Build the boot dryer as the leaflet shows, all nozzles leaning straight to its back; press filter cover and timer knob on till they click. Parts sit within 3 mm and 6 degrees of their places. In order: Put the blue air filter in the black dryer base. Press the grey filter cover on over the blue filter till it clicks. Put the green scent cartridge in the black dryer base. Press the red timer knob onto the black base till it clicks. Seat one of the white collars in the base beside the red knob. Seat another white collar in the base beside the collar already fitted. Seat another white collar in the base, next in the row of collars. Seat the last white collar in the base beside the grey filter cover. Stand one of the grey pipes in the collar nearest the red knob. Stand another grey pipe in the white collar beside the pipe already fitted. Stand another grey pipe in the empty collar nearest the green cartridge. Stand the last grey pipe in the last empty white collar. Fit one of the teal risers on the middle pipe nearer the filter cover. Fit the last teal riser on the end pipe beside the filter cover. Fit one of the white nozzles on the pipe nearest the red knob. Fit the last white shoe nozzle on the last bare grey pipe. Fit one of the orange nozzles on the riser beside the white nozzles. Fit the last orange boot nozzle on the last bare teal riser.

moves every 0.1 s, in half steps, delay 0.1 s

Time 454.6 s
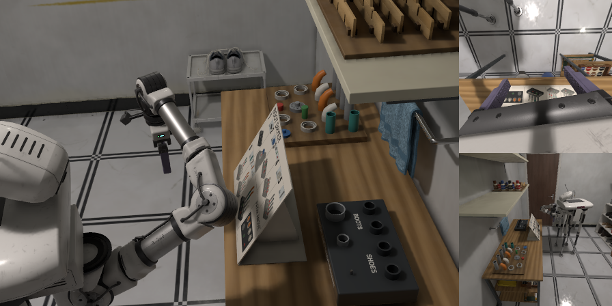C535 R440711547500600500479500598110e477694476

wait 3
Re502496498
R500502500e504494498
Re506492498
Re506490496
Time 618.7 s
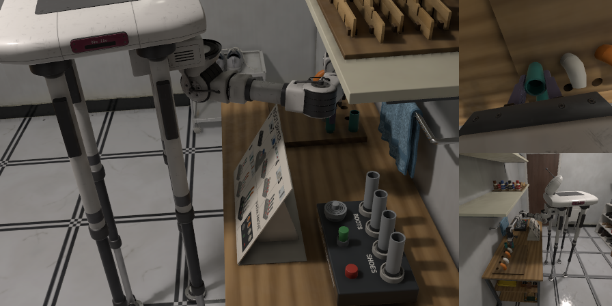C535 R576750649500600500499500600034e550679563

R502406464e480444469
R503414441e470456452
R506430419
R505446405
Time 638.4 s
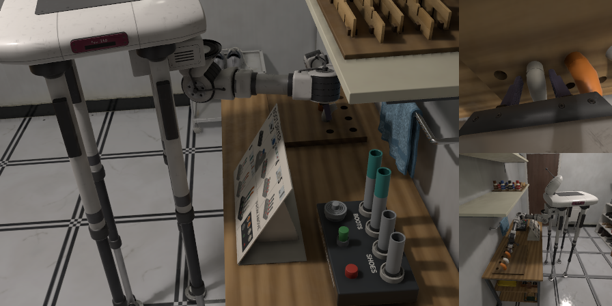C535 R577760669524597500499501600050e556680582

hold
hold
hold
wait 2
R500480500e500482498
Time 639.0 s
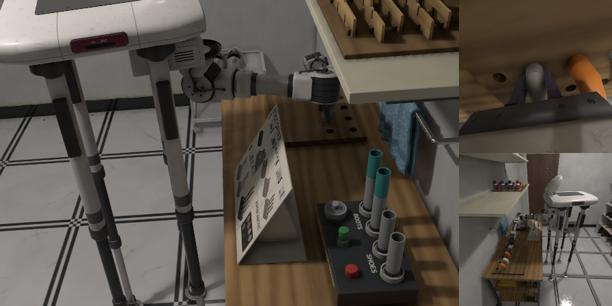C535 R577760669524597499499501600033e556681582

R500454500
R499422496
R496404489e493450484
R494396474e487438468
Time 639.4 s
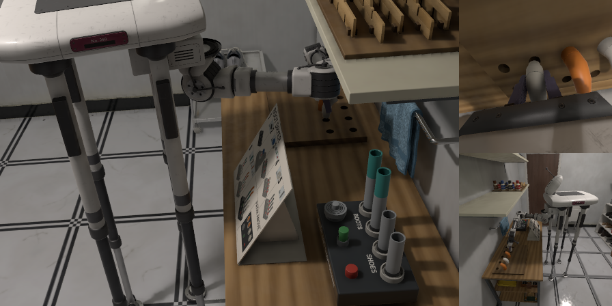C535 R577749668524597500499500600033e556676581

R488400454e478440450
R481418430e469452427
R477438411500500500500e459464411
R474460396e449478400
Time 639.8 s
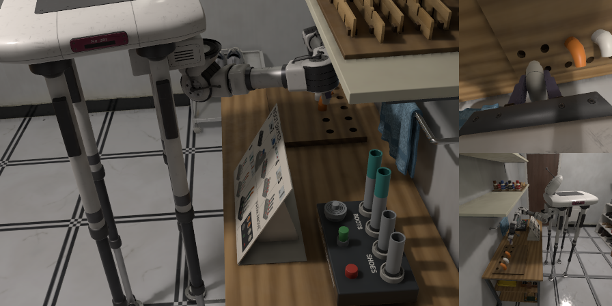C535 R574730657525597500499500600033e552664570

R472474389e439484398
R472482387e429488396
R474484388e420492398
R474486386e411496404
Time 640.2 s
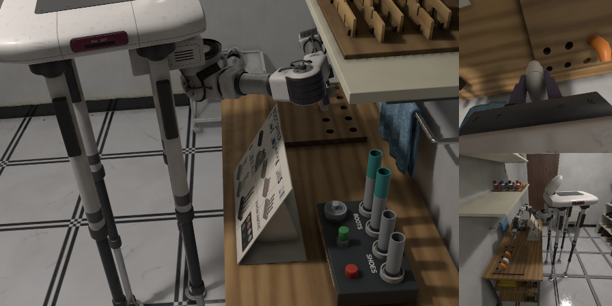C535 R568724634525597500499500600033e539660548

R476486386e400498406
R478486386
R480484387
R483484385
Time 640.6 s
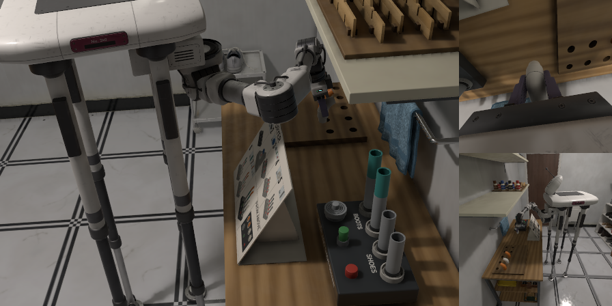C535 R563721610524597500499500600033e518660528

R485484386e380510442
R487484386e381506455
R489486385e385514464
R491486385e391516473
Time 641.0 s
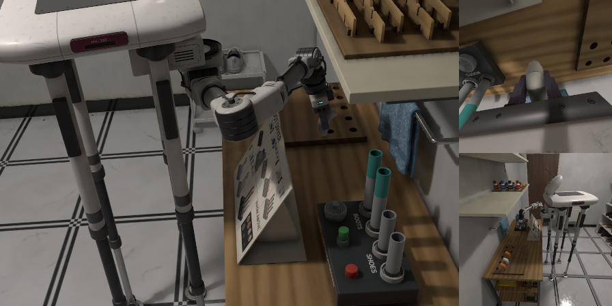C535 R560718586524597500499500600033e493662516

R493486384e398516481
R495484384e412514490
R497484385e423516495
R501484385e437514498
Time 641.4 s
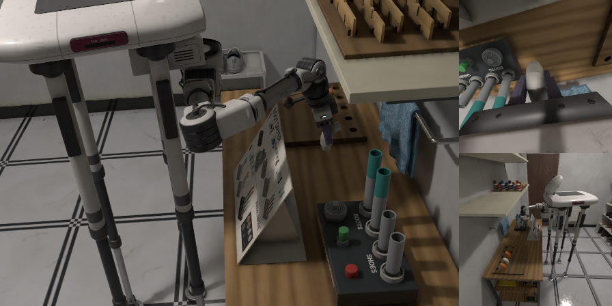C535 R558715562524597500499500600033e472666512

R506484384e452508502
R507484385e463506502
R509484385e477510501
R516484385e490506500
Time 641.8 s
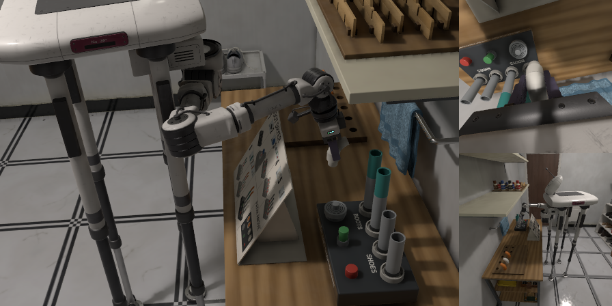C535 R559711538524597500499500600033e461668511

R520486386
R524486386e515500499
R529484388e523496499
R535482389e539492499
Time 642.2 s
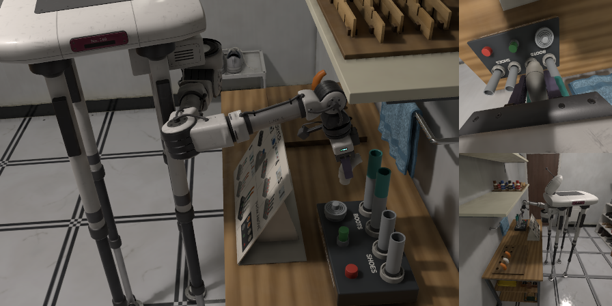C535 R563708514524597501499500600033e460670511

R541484390e551488499
R546484394e561488501
R552486397e573490504
R557492400e584490509
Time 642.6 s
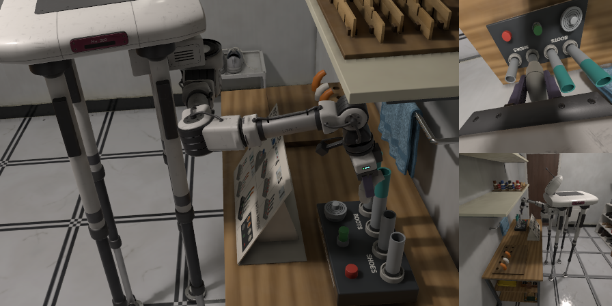C535 R571705491523597501499499600033e470668511

R562500405
R556512424
R545528445
R527536469
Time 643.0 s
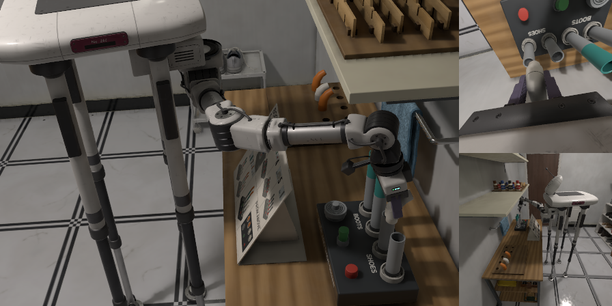C535 R583706473524597501499499600033e489667514

R515534489
R507522497
hold
hold
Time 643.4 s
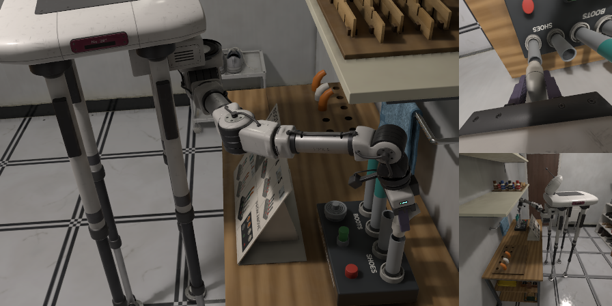C535 R585712470524597500499500600033e494671515

hold
R502502502
R502508502
R502516500
R500520500
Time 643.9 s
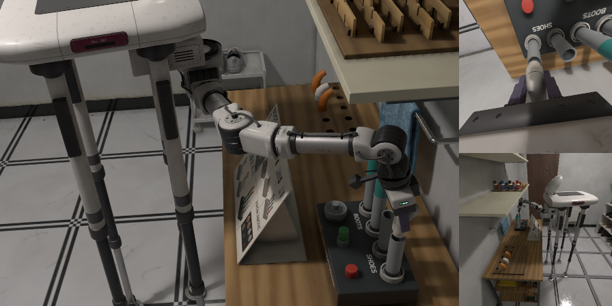C535 R585713471524597500499500600033e494671515

R500524500
R500524500
R500524500e494506499
R500522500
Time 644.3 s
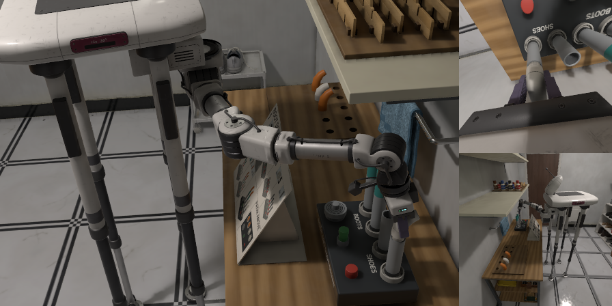C535 R586718471524597500499500600033e494674514

R498514500
R500506500
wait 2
R502502500500500500523
R500498500
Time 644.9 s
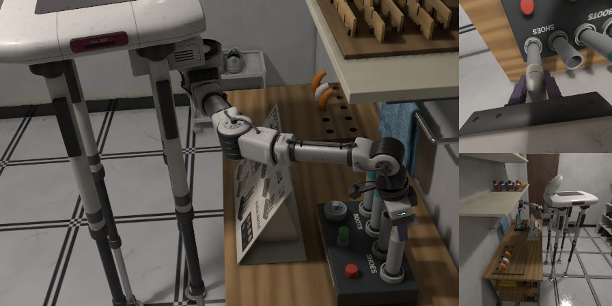C535 R585720471524597500499500600033e493674514

hold
hold
hold
hold
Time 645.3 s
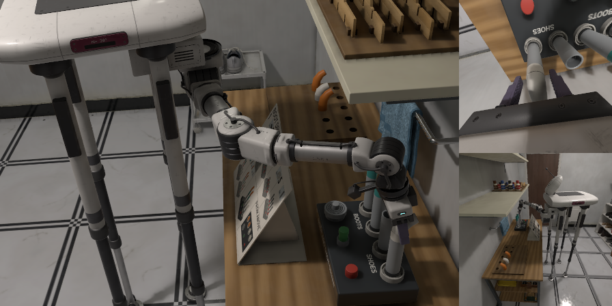C535 R585719471524597500499500600056e493674514

hold
hold
R502478500
R500454500
R491436504
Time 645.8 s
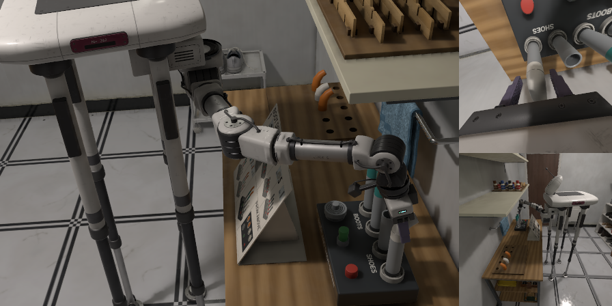C535 R586716471524597500499500600056e493674514

R479436512500500502500
R467448529e455470492
R460466550e435478487
R457486574500500502500e425492487
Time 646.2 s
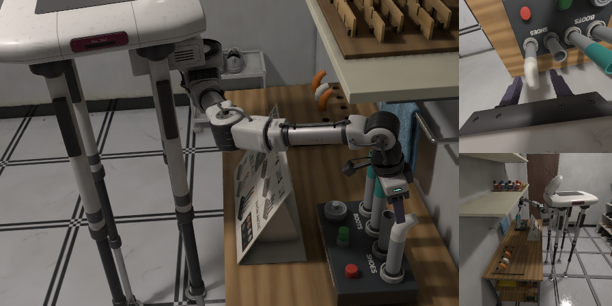C535 R581705475523597500499501600056e489668514

R460498596e426502490
R468508608502500502500e440504493
R473514611502500502500e454504496
R479518612501500504500e472504498
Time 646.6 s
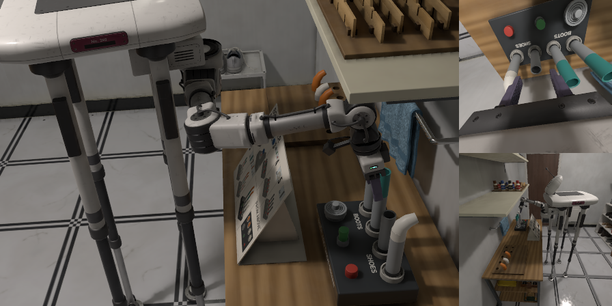C535 R573704495522597499499501600056e474667512

R483518613e480500500
R487518614503500505500e490500500
R489518614503500505497
R491518615e510500500
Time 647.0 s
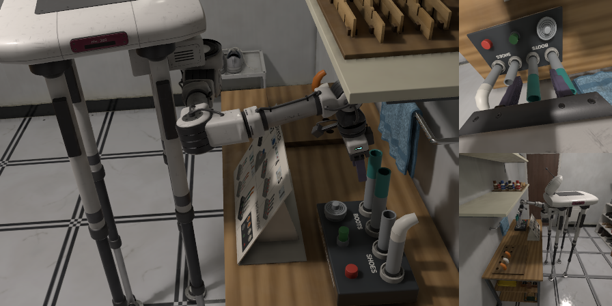C535 R570708518520598499500501600056e469667511

R493518615502498502500e516494502
R493516613501498504500e526492502
R493516613501500504500e538490504
R495518612501500504500e546490506
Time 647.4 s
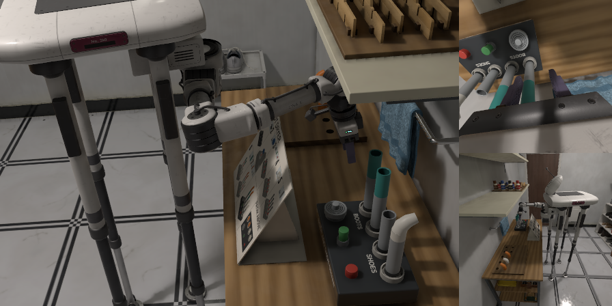C535 R568712544517599499499501600053e474665512

R497518612501500504500e556490508
R497516612501500504500e561492510
R497516614501500504500e569492513
R499516613e574492519
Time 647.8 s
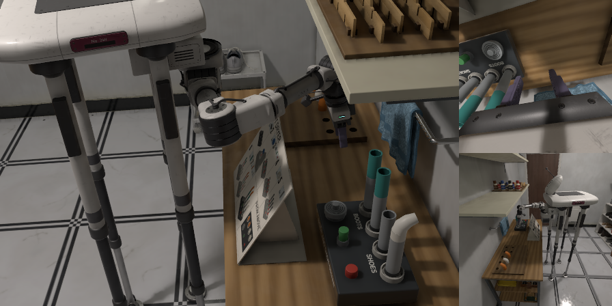C535 R568715565515599499500501600053e483664513

R501516613501500504500e583490525
R502516611e587490532
R502516611501498504500e593492541
R502516611501498504500e594494548
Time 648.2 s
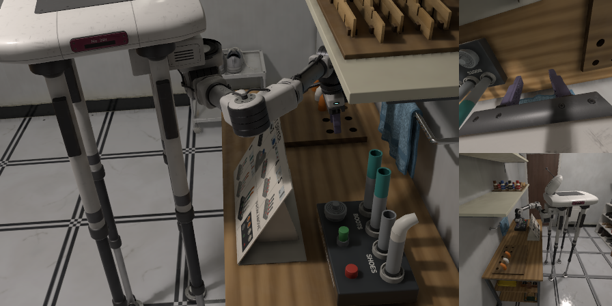C535 R568719589512599499500501600053e501661518

R501516613501500504500e594496554
R504516612501500504500e593496562
R504516612501500504500e591498570
R504516612e586500575
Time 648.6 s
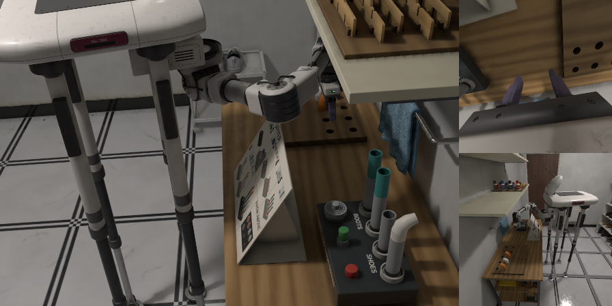C535 R569723615508600499499501600053e525660534

R504516612502500502500e582504582
R506516610501500504500e577506587
R508516612e572508592
R508518612500500502500e566510599
